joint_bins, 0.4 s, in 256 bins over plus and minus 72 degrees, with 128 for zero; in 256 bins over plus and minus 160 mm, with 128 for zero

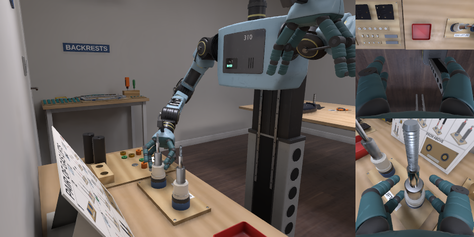R joints 2 45 -46 115 24 -30 99, 424 -68 92, 56 57 -60, 71 -70 0, 56, tips 19 -36 131, 19 36 131, -19 27 132, -19 -28 132. L joints -37 87 67 126 106 -115 127, 321 371 412, 0 0 -100, 0 -100 0, 112, tips 19 66 131, 19 -66 131, -19 -66 131, -19 66 131. Torso joints 775. Base. Camera 758 632 416, -50 -84 -21, -86 51 0

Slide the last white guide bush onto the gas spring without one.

128 128 128 128 128 128 128 148 128 125 128 128 131 128 128 145 131 128 112 131 128 128 128 128 128 128 128 255 128 128 128 128 128 128 128 128 128 128 128 128 128 128 128 128
